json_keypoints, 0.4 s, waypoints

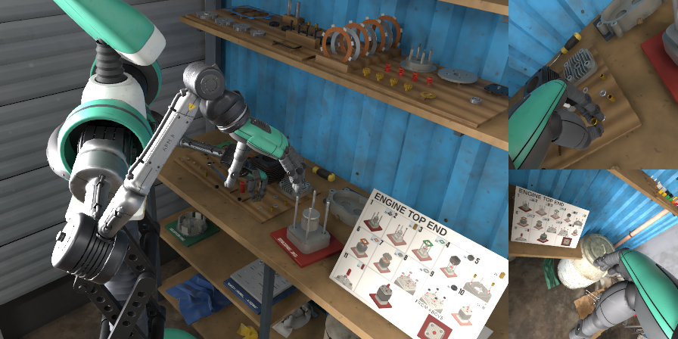R 315 -423 567, 0 0 -100, 100 1 0, 96, tips 15 -12 123, 21 106 124, 4 106 125, -13 107 122, -28 104 102. L 404 221 79, 0 1 -100, -82 -58 0, 2, tips 16 -38 124, 24 -53 125, 6 -57 125, -10 -41 58, -22 -41 53. Base. Camera 194 -1149 1038, 12 84 -52, 99 -12 5
{"right": {"points": [315.7, -423.7, 686.8, 257.4, -423.8, 566.9, 373.4, -422.7, 566.7], "thumb": [15.0, -12.0, 123.1], "index": [21.1, 105.6, 124.2], "middle": [4.0, 106.3, 125.3], "ring": [-12.5, 106.7, 121.6], "little": [-28.1, 104.4, 102.2]}, "left": {"points": [404.2, 219.2, 199.2, 394.6, 214.6, 79.2, 412.7, 227.3, 79.3], "thumb": [15.9, -38.0, 123.8], "index": [23.7, -53.1, 125.3], "middle": [6.5, -57.0, 125.4], "ring": [-10.0, -41.4, 58.0], "little": [-21.5, -41.0, 52.6]}, "base": [0.0, 0.0, 0.000]}

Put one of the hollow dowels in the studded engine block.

{"right": {"points": [316.1, -424.2, 686.5, 257.8, -424.2, 566.7, 373.8, -423.1, 566.4]}, "left": {"points": [477.8, 126.8, 304.6, 468.9, 122.9, 184.6, 485.2, 134.4, 184.7], "thumb": [16.0, -43.1, 122.0], "index": [22.8, -50.6, 124.5], "middle": [6.4, -52.5, 123.4], "ring": [-10.5, -41.1, 58.4], "little": [-21.1, -41.0, 52.6]}}
